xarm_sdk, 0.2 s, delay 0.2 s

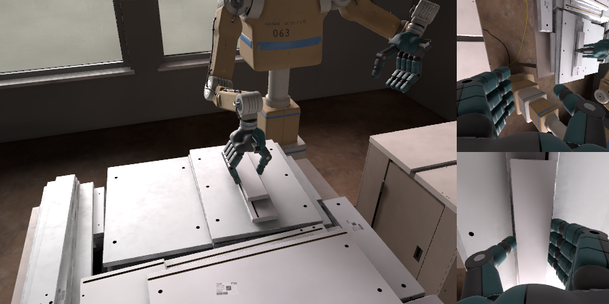R 524 -335 885, 3 -3 -100, -6 -100 3, 67, tips 0 -47 180, 43 45 183, 14 45 183, -14 45 183, -43 45 183. L 438 265 1136, 14 -49 -86, -7 -87 48, 90, tips 0 59 180, 43 -56 184, 14 -56 184, -14 -56 184, -43 -56 184. Camera 1590 -705 1683, -81 23 -54, 28 96 -1
right.set_servo_cartesian([524.2, -335.2, 885.1, 178.4, -1.8, -3.2])
right.set_gripper_position(363)
right.move_thumb(0.0, -47.4, 179.8)
right.move_index(42.7, 45.2, 183.2)
right.move_middle(14.2, 45.2, 183.2)
right.move_ring(-14.2, 45.2, 183.2)
right.move_little(-42.7, 45.2, 183.2)
left.set_servo_cartesian([438.2, 264.9, 1135.9, 150.8, -8.7, 0.4])
left.set_gripper_position(487)
left.move_thumb(0.0, 58.9, 180.4)
left.move_index(42.7, -56.4, 183.7)
left.move_middle(14.2, -56.4, 183.7)
left.move_ring(-14.2, -56.4, 183.7)
left.move_little(-42.7, -56.4, 183.7)

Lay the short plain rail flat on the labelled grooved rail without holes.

right.set_servo_cartesian([524.7, -335.1, 883.5, 178.5, -1.9, -3.2])
right.set_gripper_position(395)
right.move_thumb(0.0, -50.7, 179.9)
right.move_index(42.7, 48.7, 183.3)
right.move_middle(14.2, 48.7, 183.3)
right.move_ring(-14.2, 48.7, 183.3)
right.move_little(-42.7, 48.7, 183.3)
left.set_servo_cartesian([438.5, 265.1, 1135.8, 150.7, -8.7, 0.4])
left.set_gripper_position(489)
left.move_thumb(0.0, 59.4, 180.3)
left.move_index(42.7, -57.3, 183.5)
left.move_middle(14.2, -56.0, 183.9)
left.move_ring(-14.2, -56.4, 183.3)
left.move_little(-42.7, -56.4, 183.3)
